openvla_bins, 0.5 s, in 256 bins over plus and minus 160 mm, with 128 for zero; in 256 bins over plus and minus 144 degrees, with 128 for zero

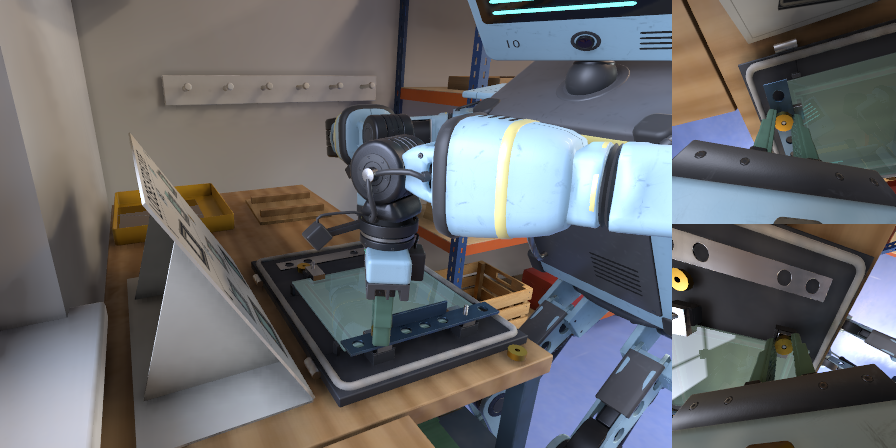R 87 44 792, -1 94 35, 60 -27 75, 22. L 57 134 541, -2 94 35, 4 -34 94, 22. Base. Camera 372, 1 -94 -35

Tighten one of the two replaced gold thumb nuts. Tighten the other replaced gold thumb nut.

128 128 128 127 179 147 0 128 128 127 127 179 147 0 128 128 128
